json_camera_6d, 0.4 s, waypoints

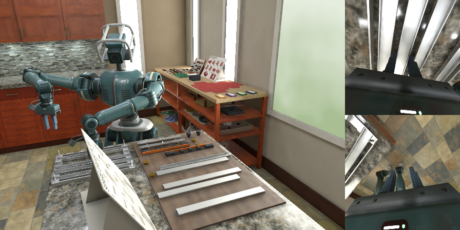R -632 62 1337, 3 94 33, -98 -3 19, 36. L -354 228 1173, 2 94 33, -32 -31 90, 29. Base. Camera 1524, -3 -94 -33
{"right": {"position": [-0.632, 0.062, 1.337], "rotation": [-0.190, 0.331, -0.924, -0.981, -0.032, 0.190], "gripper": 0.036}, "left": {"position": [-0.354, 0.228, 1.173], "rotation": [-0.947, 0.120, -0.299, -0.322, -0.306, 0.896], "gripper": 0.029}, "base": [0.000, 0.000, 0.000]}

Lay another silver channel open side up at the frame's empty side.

{"right": {"position": [-0.632, 0.062, 1.337], "rotation": [-0.187, 0.331, -0.925, -0.982, -0.029, 0.188], "gripper": 0.036}, "left": {"position": [-0.355, 0.231, 1.174], "rotation": [-0.947, 0.133, -0.294, -0.321, -0.307, 0.896], "gripper": 0.044}, "base": [0.000, 0.000, 0.000]}
